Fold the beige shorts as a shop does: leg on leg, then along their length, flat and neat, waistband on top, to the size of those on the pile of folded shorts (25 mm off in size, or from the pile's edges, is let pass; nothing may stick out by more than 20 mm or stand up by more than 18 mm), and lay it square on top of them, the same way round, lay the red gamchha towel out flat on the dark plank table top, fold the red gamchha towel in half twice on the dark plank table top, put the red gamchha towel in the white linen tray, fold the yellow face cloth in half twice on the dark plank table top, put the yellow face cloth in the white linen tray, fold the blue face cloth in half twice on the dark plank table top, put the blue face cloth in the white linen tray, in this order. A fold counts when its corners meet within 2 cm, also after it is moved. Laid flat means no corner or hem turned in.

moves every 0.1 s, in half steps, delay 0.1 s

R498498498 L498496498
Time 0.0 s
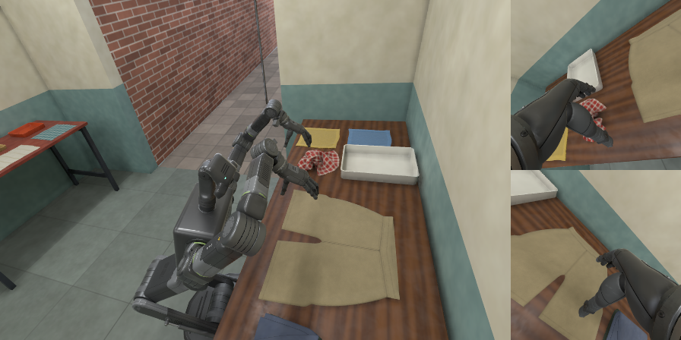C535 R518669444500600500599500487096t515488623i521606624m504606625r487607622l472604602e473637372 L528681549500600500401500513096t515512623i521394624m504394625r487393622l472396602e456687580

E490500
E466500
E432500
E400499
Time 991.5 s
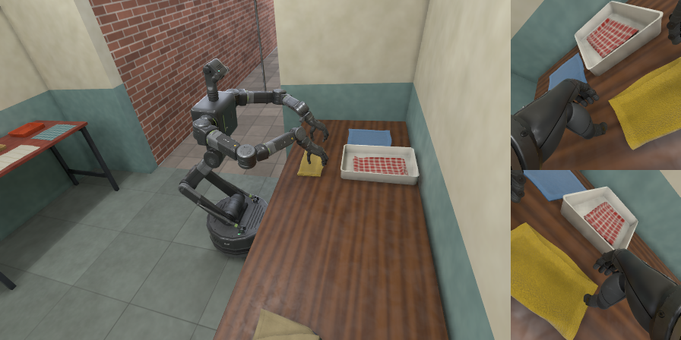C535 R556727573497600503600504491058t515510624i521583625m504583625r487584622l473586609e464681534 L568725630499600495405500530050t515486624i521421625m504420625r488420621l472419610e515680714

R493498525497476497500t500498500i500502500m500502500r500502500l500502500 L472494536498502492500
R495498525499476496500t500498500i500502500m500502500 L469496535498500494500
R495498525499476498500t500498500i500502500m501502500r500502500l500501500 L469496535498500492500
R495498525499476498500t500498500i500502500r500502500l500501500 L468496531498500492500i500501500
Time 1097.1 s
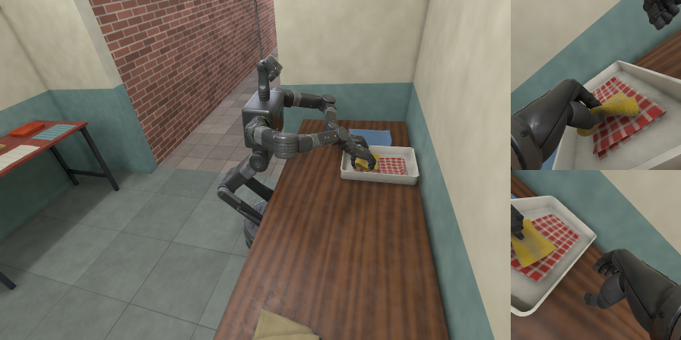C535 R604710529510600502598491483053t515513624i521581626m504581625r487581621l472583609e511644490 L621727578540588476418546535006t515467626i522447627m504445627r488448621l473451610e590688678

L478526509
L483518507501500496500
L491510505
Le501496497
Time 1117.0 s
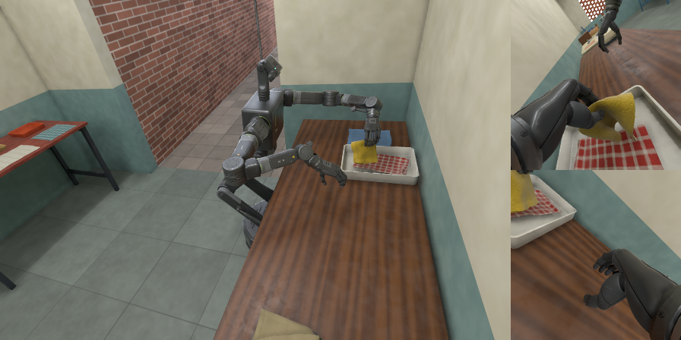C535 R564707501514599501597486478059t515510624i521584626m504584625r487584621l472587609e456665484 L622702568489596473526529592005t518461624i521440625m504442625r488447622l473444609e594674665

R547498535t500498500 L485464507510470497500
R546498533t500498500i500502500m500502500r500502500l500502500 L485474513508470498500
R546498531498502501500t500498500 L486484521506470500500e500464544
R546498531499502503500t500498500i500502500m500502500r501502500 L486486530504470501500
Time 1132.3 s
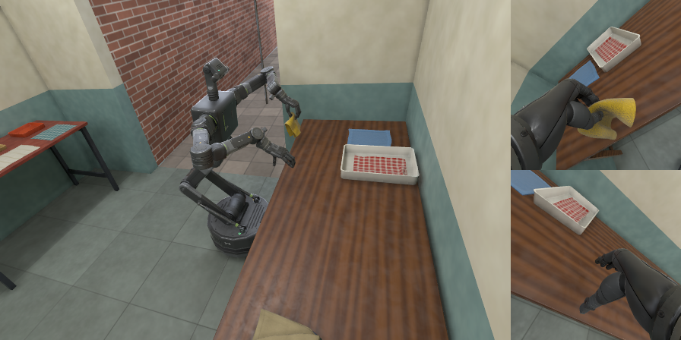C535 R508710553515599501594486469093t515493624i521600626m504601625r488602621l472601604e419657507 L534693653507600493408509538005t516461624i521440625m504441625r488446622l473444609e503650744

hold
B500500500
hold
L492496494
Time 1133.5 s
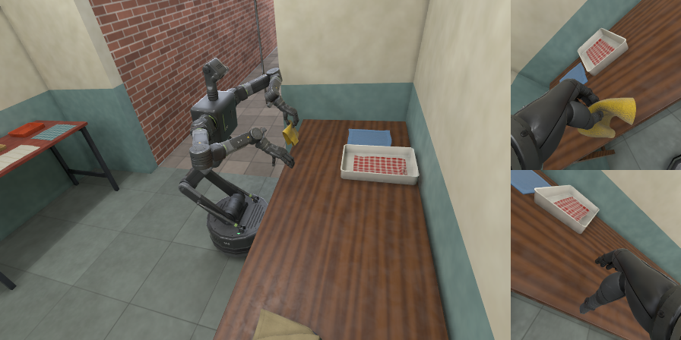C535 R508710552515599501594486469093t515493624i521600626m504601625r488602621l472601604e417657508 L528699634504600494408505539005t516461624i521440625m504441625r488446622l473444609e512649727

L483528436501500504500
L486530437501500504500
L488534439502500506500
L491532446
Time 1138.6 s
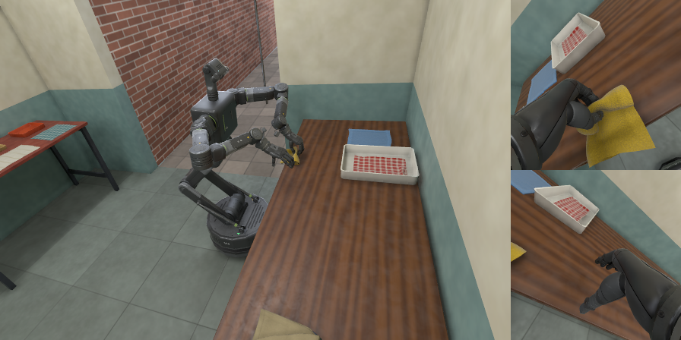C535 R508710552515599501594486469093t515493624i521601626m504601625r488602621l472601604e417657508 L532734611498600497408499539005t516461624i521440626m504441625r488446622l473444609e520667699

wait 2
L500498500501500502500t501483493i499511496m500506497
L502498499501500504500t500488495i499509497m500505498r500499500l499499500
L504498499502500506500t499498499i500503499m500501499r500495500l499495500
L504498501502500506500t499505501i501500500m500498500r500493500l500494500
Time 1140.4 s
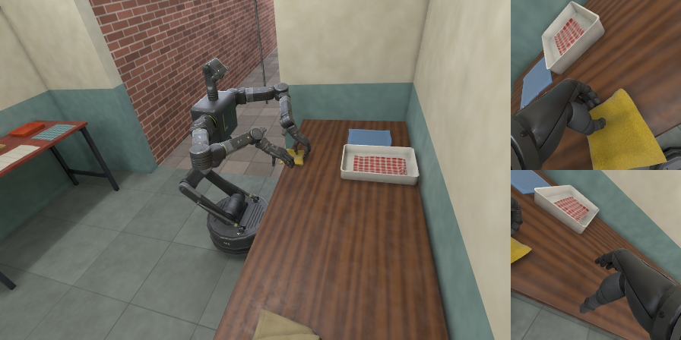C535 R508710552515599501594486469093t515493624i521601626m504601625r488602621l472601604e417657508 L539734608488599502409488539034t515478625i521429626m504428626r487428622l473426610e520665696

L508472499499500496500t500501500i500499500m500499500r500499500l500499500
L499468504496498495500t500505500i500495500m500495500r500495500l500495500
L493470511494498494500t500501500i500499500m500499500r500499500l500499500
L486470515489496493500t500504500i500497500m500497500r500497500l500497500
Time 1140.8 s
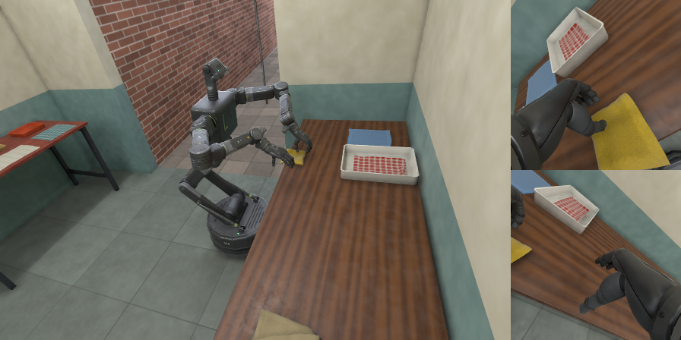C535 R508710552515599501594486469093t515493624i521601626m504601625r488602621l472601604e417657508 L540729608491600500408491539042t515482625i521425626m504424626r487424622l473422610e520663696

L481474519487496492500e498488532
L479476520487496494500
L480484517490496495500
L489488510
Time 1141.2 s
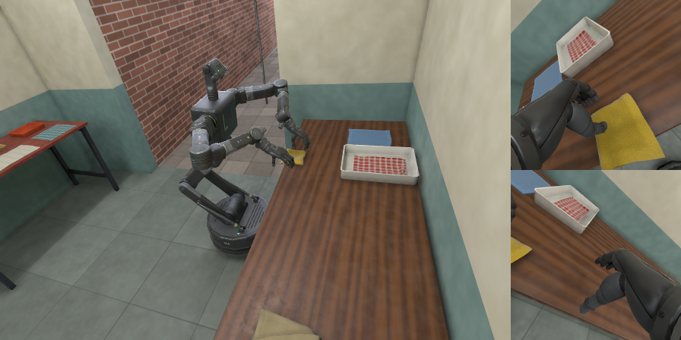C535 R508710552515599501594486469093t515493624i521601626m504601625r488602621l472601604e417657508 L537724611496600492407499537046t515484625i521423626m504422626r487422622l473420610e520661702

hold
hold
hold
R494506515501500497500t500501500i500499499m500498500r500498500l500499501 L490500516497500497500
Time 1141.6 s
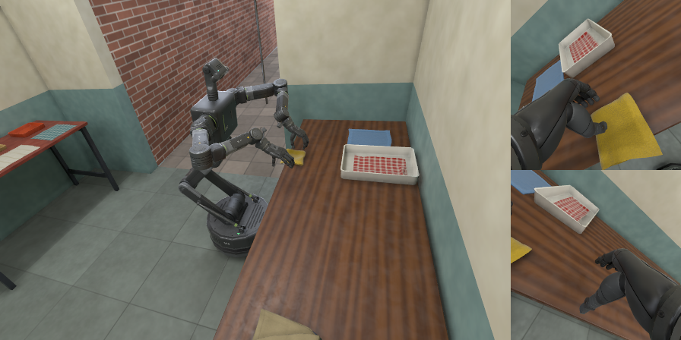C535 R508710552515599501594486469093t515493624i521601626m504601625r488602621l472601604e417657508 L536723612496599490407500536047t515484625i521423626m504422626r487422622l473420610e519661704

R490516528504498492500t500506501r500496500l501497502 L483504531494498494500
R488528546506498487500t500501500i500502499r500498500l501500500 L471508552489496491500
R487534557508498485500t500502500i500500499m500495500r500495500l500497501 L466508562486496490500
R485538564507498483500i500496498r500495500l500497501 L463510565485498488500
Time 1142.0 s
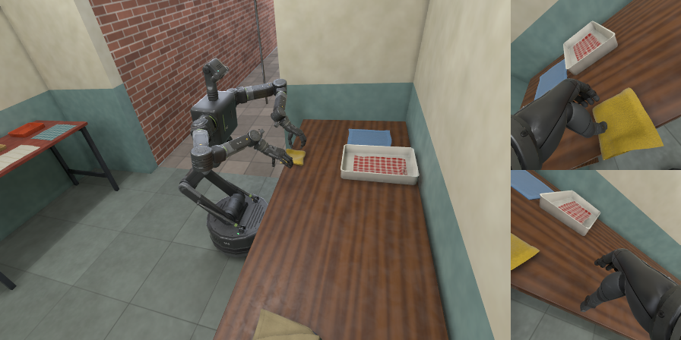C535 R507714558520598504593482469087t515496625i521596627m504599625r488599621l472599605e418660508 L533724618501599485406506534047t515484625i521423626m504422626r487422622l473420610e519663710

R484540566508496480500t500503499m500495500r500495500l500496502 L465512560485498486500
R485538564508496480500t500507499i500497498m500495500r500495500l500495502 L466516551485498486500e478528562
R487538563508496480500t500509499i500499499m500495500r500495500l500493503 L466516545484498484500e477528552
R488534561506496481500t500504500i500495500m500495500r500495500l500498501 L466516537484500484500
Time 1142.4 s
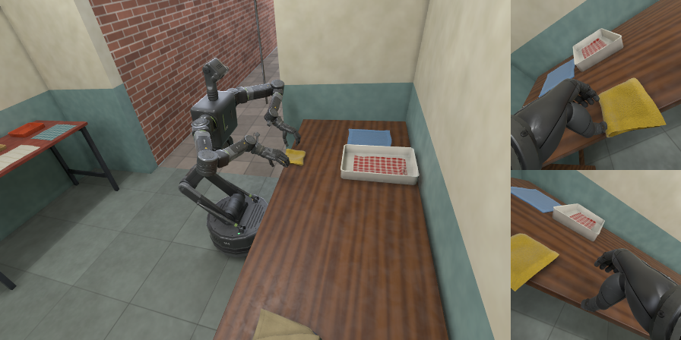C535 R505722571532594510591472470075t515502624i521591625m504592625r488591621l472593608e422667509 L526727629511596475407519531047t515484625i521423626m504422626r487422622l473420610e515669724

R491534562506494479500t500505500i500495500m500495500r500495500l500495501 L468516530484500484500
R492532564505494477500t500504500i500495500m500495500r500496500e538554519 L470518523484502482500
R493532568507494477500t500504500i500498500m500499500r500495500l500494500 L473520520481502481500
R493530570506494475500t501516499i500492500m500496500l500497500 L472524518481504481500
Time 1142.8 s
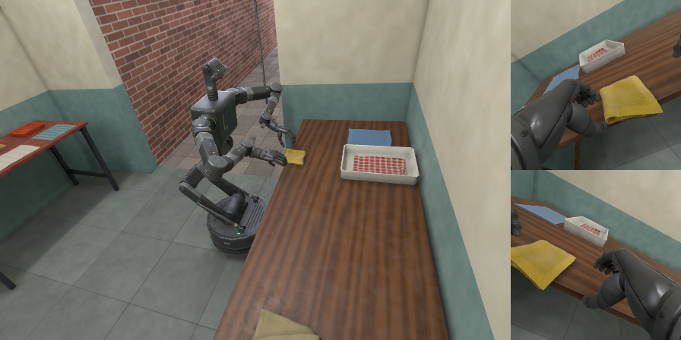C535 R503729583545588515587460472063t515508624i521585625m504586625r488586621l472587609e428677512 L521730634522591464410533529047t515484625i521423626m504422626r487422622l473420610e510676732

R495530569506492475500t500504500i500495500m500495500r500496500l500496500 L474524517480506479500
R495530567506492473500t500501500m500495500r500497500l500498500e529568537 L474524517482506478500e473538526
R495528563504492473500t499501500i500498500m500499500r500497500l500498500e525562538 L477524514482506477500e475536519
R497524554502494474500t500509500i500496500m500499500l500499500e521556537 L482522510484504476500
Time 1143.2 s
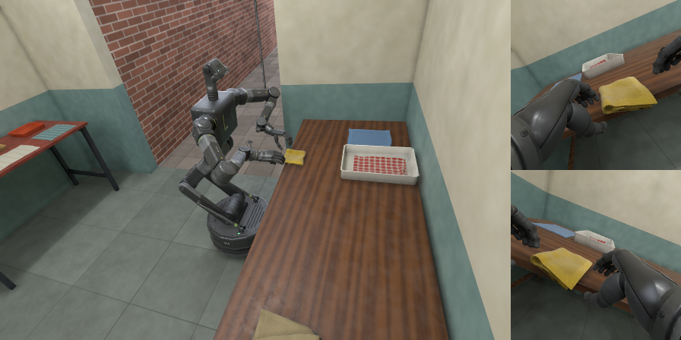C535 R503735597559578521581447474052t515514624i521580625m504582625r488581621l472582609e435691518 L516735637533582453417549527047t515484625i521423626m504422626r487422622l473420610e505685738

R497522543500496475500t500501500i500499500e516552535 L484522508486504475500
R496522533496498476500t500497500m500497500 L487518504489502474500
R496520527494498475500i500501500m500497500r500499500l500499500 L487518500491502472500
R497518522493498473500t500498500 L487516498490502470500
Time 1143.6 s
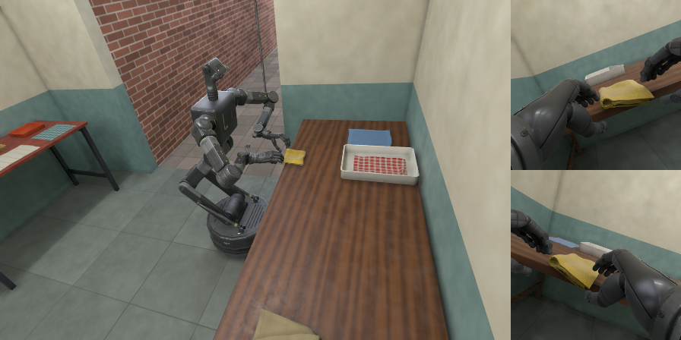C535 R503739605570568522571434477048t515516624i521578625m504580625r488580621l472582609e438701525 L514739638544571445427564523047t515484625i521423626m504422626r487422622l473420610e501692739

R494520521492498469500 L487518498489500468500
R496520518489500468500 L488518496489500466500
R496518518489500468500e509534533 L487518494489500466500e496542470
R497516516490500470500e511530534 L489518491489500468500
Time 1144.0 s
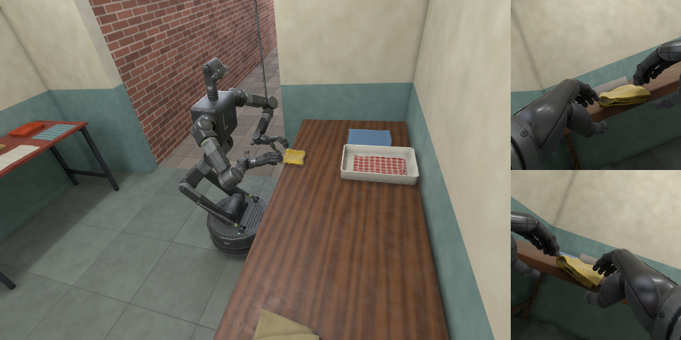C535 R503742609583553519556419482048t515516624i521578625m504578625r488579621l472581609e438709531 L512742637558555440443580518047t515484625i521423626m504422626r487422622l473420610e498700736

R498516513491500472500t500501500e510528530 L491516490490500470500
R497514511491500473500i500499500e506526530 L491514492491500473500
R497512509492500477500e504522526 L492510494492500475500
R498506507494500483500 L494506496494500481500
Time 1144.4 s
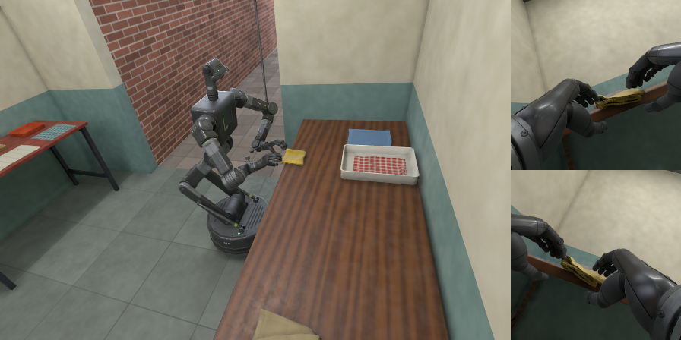C535 R503745612592537516539409488047t515516624i521578625m504578625r488579621l472581609e440715537 L510745636568538437460591513047t515484625i521423626m504422626r487422622l473420610e498708730

R501506504496500489500 L501504496496500487500
R520498496 L518500492
R538494487 L537494486
R549490482 L547492484
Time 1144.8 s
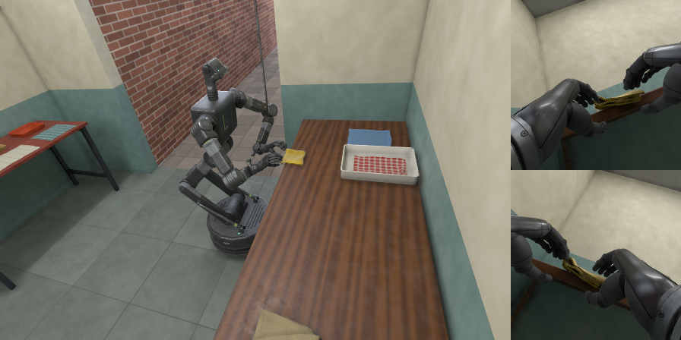C535 R505745612594531515532406490047t515516624i521578625m504578625r488579621l472581609e441717540 L512745635570531436468594510047t515484625i521423626m504422626r487422622l473420610e497710727

R546492485e518484498 L546492485
R528494491 L530494490
R511496496
hold
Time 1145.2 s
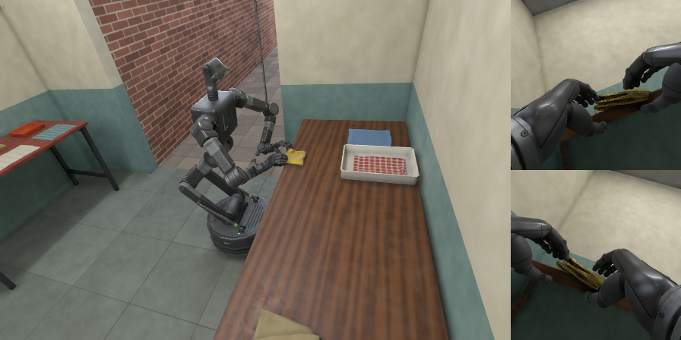C535 R512744610594531515533406490047t515516624i521578625m504578625r488579621l472581609e444714539 L520744632570531436468594510047t515484625i521423626m504422626r487422622l473420610e499708726

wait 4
L497498499
hold
hold
L499500498
hold
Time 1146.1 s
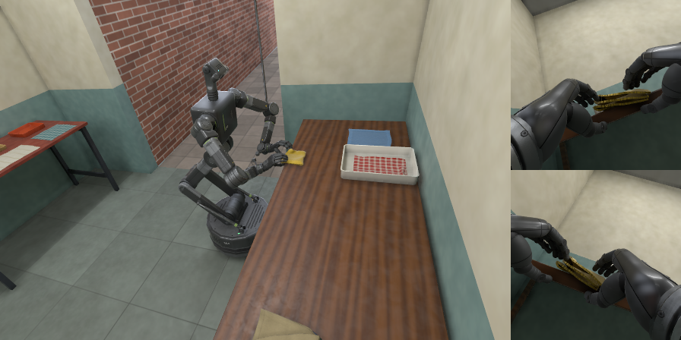C535 R512744610594531515533406490047t515516624i521578625m504578625r488579621l472581609e444714539 L519744632570531436468594510047t515484625i521423626m504422626r487422622l473420610e499708726

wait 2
L500494500
L500490500
L500486500
L500484500
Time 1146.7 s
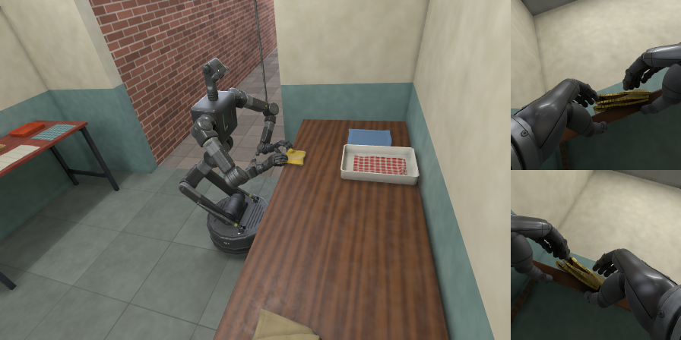C535 R512744610594531515533406490047t515516624i521578625m504578625r488579621l472581609e444714539 L520744632570531436468594510047t515484625i521423626m504422626r487422622l473420610e499708726

L502484499
L504484499e508488499
L503484497
L501482497
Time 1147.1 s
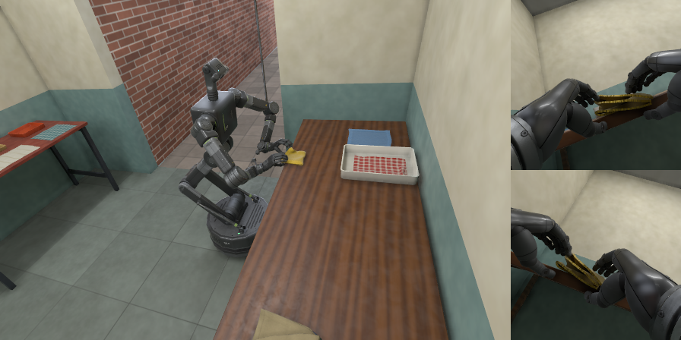C535 R512744610594531515533406490047t515516624i521578625m504578625r488579621l472581609e444714539 L520741632570531436468594510047t515484625i521423626m504422626r487422622l473420610e500706726

L502484499
L504484499
L504486499
L502488499
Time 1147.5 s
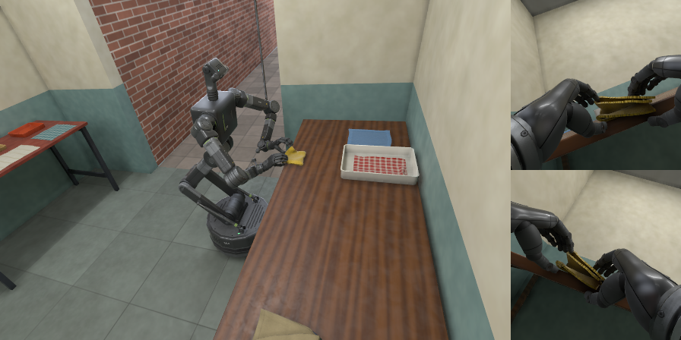C535 R512744610594531515533406490047t515516624i521578625m504578625r488579621l472581609e444714539 L521738631570531436468594510047t515484625i521423626m504422626r487422622l473420610e501705727

hold
hold
L499498498
Lt500499499
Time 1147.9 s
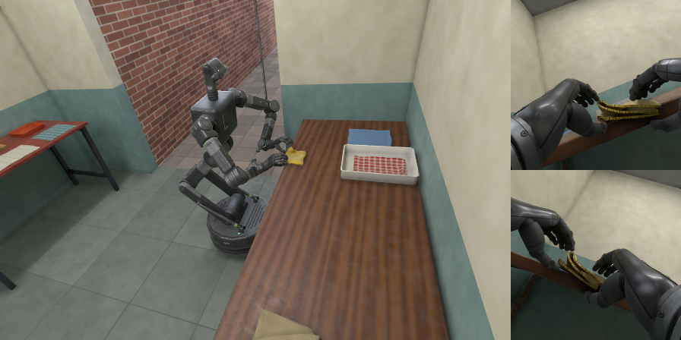C535 R512744610594531515533406490047t515516624i521578625m504578625r488579621l472581609e444714539 L521737631570531436468594510047t515485625i521423626m504422626r487422622l473420610e501704727

hold
Lt501498499
hold
L498498501501500502500
L498496501502500506500t500499500
L498496501504500511500t500500501
L496494499504500513500
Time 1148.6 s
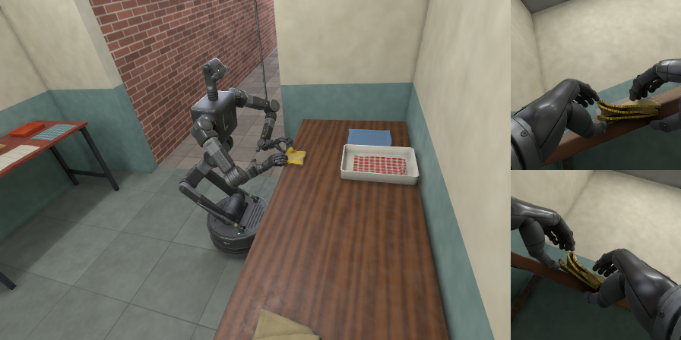C535 R512744610594531515533406490047t515516624i521578625m504578625r488579621l472581609e444714539 L521737631569534436465593511046t516483624i521423626m504422626r487422622l473420610e501704728

L496494501505500515500
L496494501505500515500
L496494501505500515500
L496494499506500517500
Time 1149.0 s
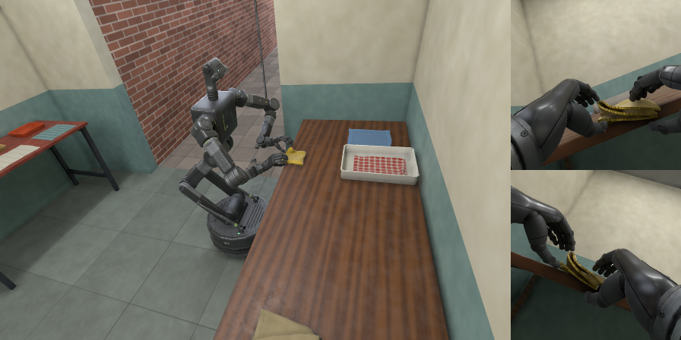C535 R512744610594531515533406490047t515516624i521578625m504578625r488579621l472581609e444714539 L520736631566543438456589514046t515484625i521423626m504422626r487422622l473420610e501702730

L496492501506500517500e507482508
L498492501506500517500l500501500
L497492499506500519500
L497492499506500519500t500499500i500501500m500501500r500501500
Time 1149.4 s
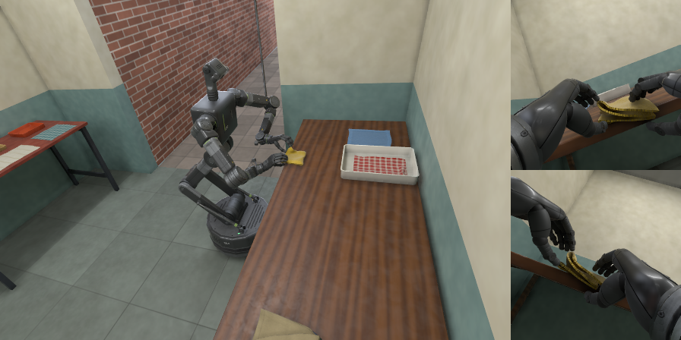C535 R512744610594531515533406490047t515516624i521578625m504578625r488579621l472581609e444714539 L520736632560553440445582517046t515484625i521423626m504422626r487422622l473420610e502699732

L496492501506500517500
L498492501505500515500t500498500i500502500m500503500r500503500
L498492501504500511500t500495499i500504499m500502499r500507500l500506500
L500492500t499498500m500503500r500502500l500500499
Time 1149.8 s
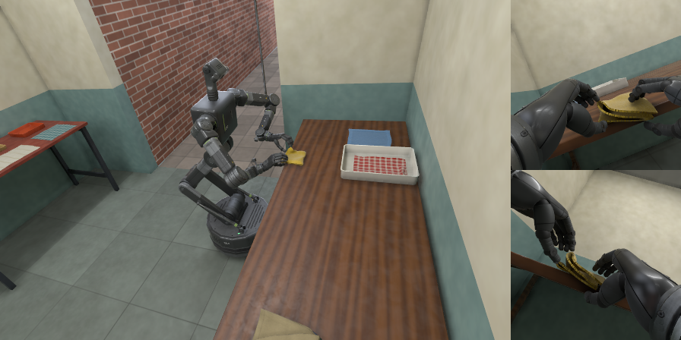C535 R512744610594531515533406490047t515516624i521578625m504578625r488579621l472581609e444714539 L519735632553561442436574520043t516482625i521424626m504424626r487424622l473421610e502696734

L502492499t500496500i500503500m500502500r500505500l500504499
L503492497t501487498i500507499m500504499r500504500l500505500
L503492497t500496500i500504500m500504500r500505500l500504500
L505492496t499497500i500504500m500505500r500504500l500505500
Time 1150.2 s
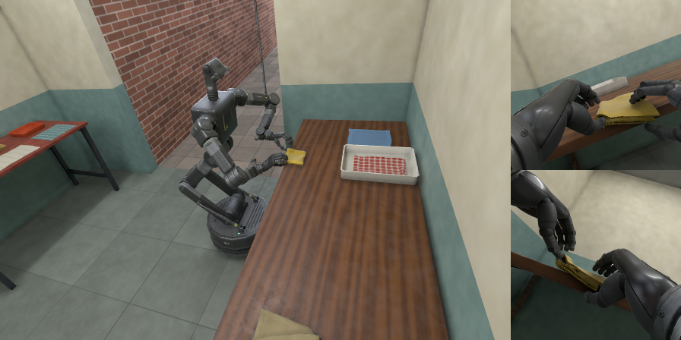C535 R512744610594531515533406490047t515516624i521578625m504578625r488579621l472581609e444714539 L520734632552563442435573521028t516473624i521431625m504428625r487430622l473427609e503694734

L506492498t499500501i500503501m500504501l500504500
L506494498t499500500i500501500m500502500r500503500l500504500
Lt501491498i500504499m500503499r500504500l500505500
L502498499501500496500t500499500i500501500m500503500r500501500l500501500
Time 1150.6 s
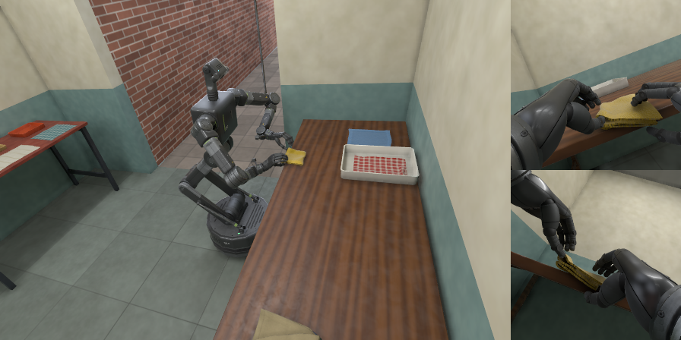C535 R512744610594531515533406490047t515516624i521578625m504578625r488579621l472581609e444714539 L521733631552562442435573521024t515473624i521434625m504432625r487434622l473432609e503694734

L500500500499500492500t501495499i500503500m500502500r500503500l500504500
L499502498496500489500t500503501i500500501r500499500l500499500e502506493
L499502498495500485500t500499500i500501500m500501500r500504500l500504500
L501500497494500481500t499503501i500499500r500498500l500498500
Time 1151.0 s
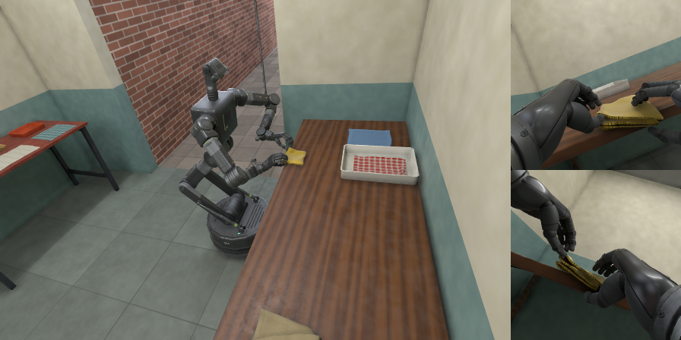C535 R512744610594531515533406490047t515516624i521578625m504578625r488579621l472581609e444714539 L521733631556559441440577520019t516469624i521436625m504435625r487436622l473434609e503695734

L498502501493500479500
L497504499493502479500
L498504501494500481500
L497502499495500485500
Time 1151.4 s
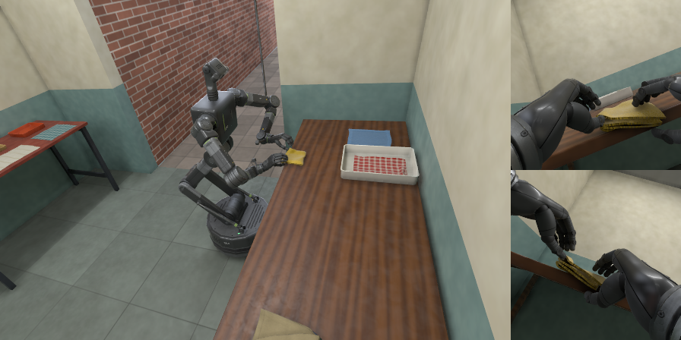C535 R512744610594531515533406490047t515516624i521578625m504578625r488579621l472581609e444714539 L522733631563548438451586516020t515471624i521435625m504436625r487435622l473433609e502698732

hold
hold
hold
L502498499502498506500m500499500r500499500l499499500
L504496499506498513500t500502500i500498500m500498500r500498500l499498500
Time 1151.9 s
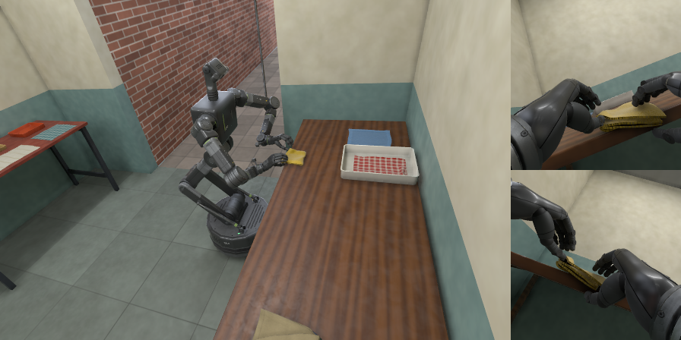C535 R512744610594531515533406490047t515516624i521578625m504578625r488579621l472581609e444714539 L522733631565543438455588515020t515471624i521435625m504436625r487435622l473433609e502700731

L505496496511496520500m500498500l500498500e509482501
L504496494513494527500t500502500i500498500m500498500r500498500l500498500
L506496494514494531500m500498500
L507494496514494531500t500502500i500498500m500498500r500498500l500498500
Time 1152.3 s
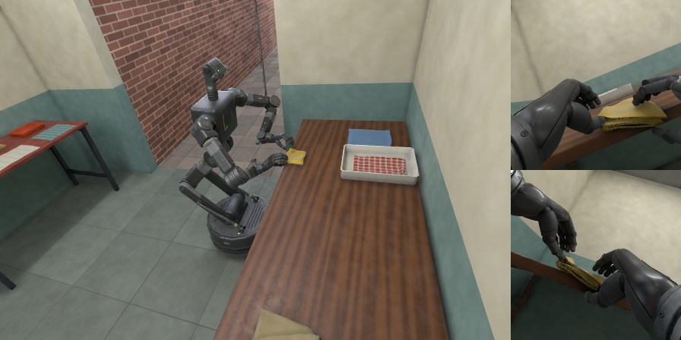C535 R512744610594531515533406490047t515516624i521578625m504578625r488579621l472581609e444714539 L523733631561555442445581518024t515473624i521433625m504434625r487433622l473431609e503697731

L507496496514494531500
L507496496514496531500e517468494
L507498496513498532500
L507498496513498532500
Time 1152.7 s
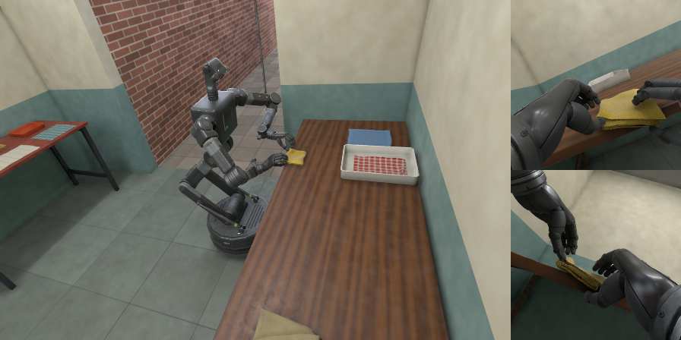C535 R512744610594531515533406490047t515516624i521578625m504578625r488579621l472581609e444714539 L524734630549572451428565523028t514475624i521431625m504432625r487431622l473429609e505692731

L507500496513500534500
L507498496513500534500
L507500496511500532500e514462498
L507502496511500532500e515462493
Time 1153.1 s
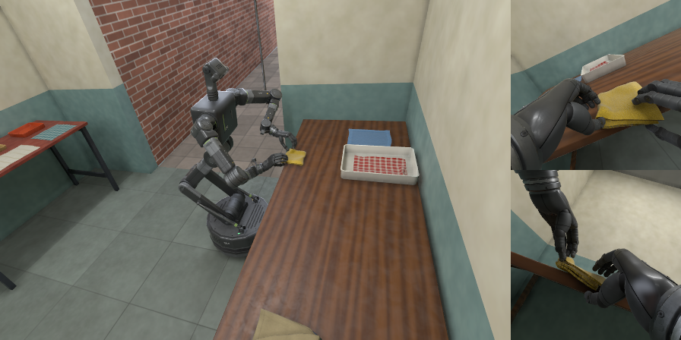C535 R512744610594531515533406490047t515516624i521578625m504578625r488579621l472581609e444714539 L525734629532585458415545528028t514475624i521431625m504432625r487431622l473429609e508686731

L507504496511500532500e514464491
L505504496511500532500e512466492
L503502497509500527500
L503500497506500519500
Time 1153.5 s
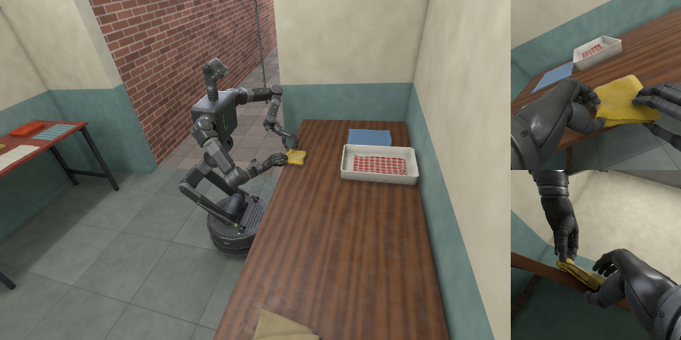C535 R512744610594531515533406490047t515516624i521578625m504578625r488579621l472581609e444714539 L525736629512592464408524530028t514475624i521431625m504432625r487431622l473429609e511679729

L500500500504500511500
hold
L498500501
hold
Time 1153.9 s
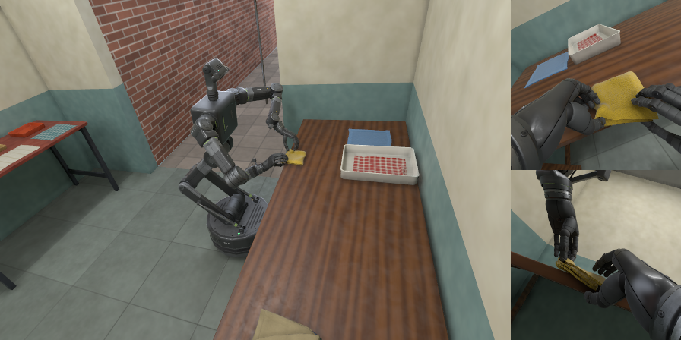C535 R512744610594531515533406490047t515516624i521578625m504578625r488579621l472581609e444714539 L526736629503594466406514531028t514475624i521431625m504432625r487431622l473429609e511676729

hold
L497498499503500503500
L499500498506500506500
L501500496509500510500
L501502496510498511500
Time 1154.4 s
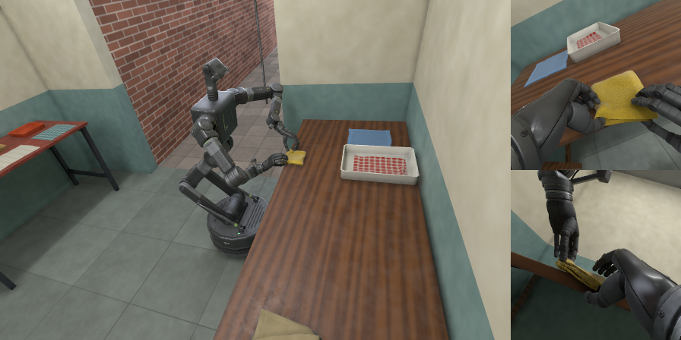C535 R512744610594531515533406490047t515516624i521578625m504578625r488579621l472581609e444714539 L526736628501595468406511531028t514475624i521431625m504432625r487431622l473429609e512676728

L501502496510498511500
L499502496509500510500
L499500496508500506500
Lt501498500i500502500m500502500r500502500l500502500
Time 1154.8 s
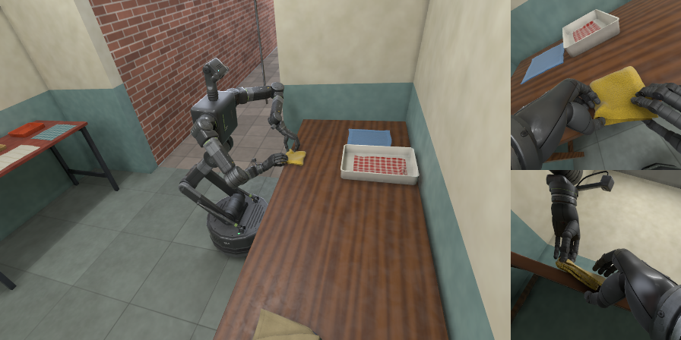C535 R512744610594531515533406490047t515516624i521578625m504578625r488579621l472581609e444714539 L526737628494597475405502531028t514475624i521431625m504432625r487431622l473429609e514673725

L500498500t501494499m500501500r500506500l500506500
L500498500t501486497i500506499m500503499
L500498500499500496500t502476492i499512497m500506498r500505500l500504500
L498498501498500494500t503470487i499517494m501509497l500503500
